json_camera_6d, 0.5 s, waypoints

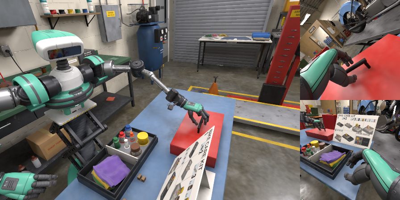R -370 293 584, 37 40 84, 92 -4 -39, 20, tips 15 29 124, 23 65 125, 7 64 125, -10 40 66, -21 39 60. L 285 127 886, 43 86 27, -78 21 58, 34, tips 15 -22 125, 24 -72 126, 6 -71 125, -10 -40 66, -22 -39 60. Base. Camera 663, -5 -87 -49
{"right": {"position": [-0.370, 0.293, 0.584], "rotation": [0.121, -0.917, 0.380, 0.919, -0.041, -0.392], "gripper": 0.020, "thumb": [0.015, 0.029, 0.124], "index": [0.023, 0.065, 0.125], "middle": [0.007, 0.064, 0.125], "ring": [-0.010, 0.040, 0.066], "little": [-0.021, 0.039, 0.060]}, "left": {"position": [0.285, 0.127, 0.886], "rotation": [-0.448, 0.461, -0.766, -0.785, 0.207, 0.584], "gripper": 0.034, "thumb": [0.015, -0.022, 0.125], "index": [0.024, -0.072, 0.126], "middle": [0.006, -0.071, 0.125], "ring": [-0.010, -0.040, 0.066], "little": [-0.022, -0.039, 0.060]}, "base": [0.000, 0.000, 0.000]}

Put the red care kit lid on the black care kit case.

{"right": {"position": [-0.370, 0.292, 0.584], "rotation": [0.121, -0.917, 0.380, 0.919, -0.041, -0.391], "gripper": 0.021, "thumb": [0.014, 0.029, 0.124], "index": [0.023, 0.065, 0.125], "middle": [0.006, 0.065, 0.125], "ring": [-0.010, 0.041, 0.066], "little": [-0.021, 0.039, 0.060]}, "left": {"position": [0.285, 0.127, 0.886], "rotation": [-0.448, 0.461, -0.766, -0.785, 0.206, 0.584], "gripper": 0.020, "thumb": [0.015, -0.030, 0.125], "index": [0.024, -0.061, 0.126], "middle": [0.006, -0.064, 0.125], "ring": [-0.010, -0.040, 0.066], "little": [-0.021, -0.039, 0.060]}, "base": [0.000, 0.000, 0.000]}
